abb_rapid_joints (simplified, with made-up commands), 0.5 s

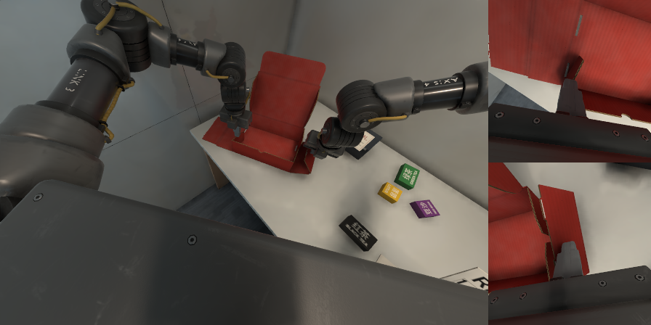R joints 102 20 -117 119 -67 -23 17, 515 -158 103, 38 -1 -92, -18 -98 -7, 0. L joints 98 18 -114 94 -67 3 -22, 545 148 87, 6 0 -100, -15 -99 0, 0. Torso joints 705. Base. Camera 112 15 605, 50 12 -86, 23 -97 0
T_ROB_R: MoveAbsJ [102.1,20.0,-117.5,118.7,-67.0,-22.9,17.3], v10, fine, tool0;
T_ROB_R: g_MoveTo 0.0;
T_ROB_L: MoveAbsJ [98.3,17.8,-113.6,94.5,-67.5,3.4,-22.3], v10, fine, tool0;
T_ROB_L: g_MoveTo 0.0;
Set_torso [705.0];
Set_base [0.0,0.0,0.0];

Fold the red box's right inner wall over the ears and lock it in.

T_ROB_R: MoveAbsJ [102.3,12.5,-116.9,116.3,-68.6,-25.3,23.4], v100, fine, tool0;
T_ROB_R: g_MoveTo 70.4;
T_ROB_L: MoveAbsJ [97.2,17.8,-114.2,93.7,-66.5,2.4,-23.0], v10, fine, tool0;
